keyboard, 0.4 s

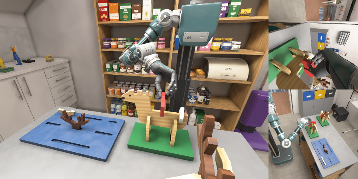R 118 218 425, -20 64 -75, 98 13 -15, 7, tips 16 34 124, 21 57 126, 4 55 125, -12 51 122, -28 52 110. Base. Camera 425, 0 41 91, 100 0 0

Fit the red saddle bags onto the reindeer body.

> f9 q1 j2 x7
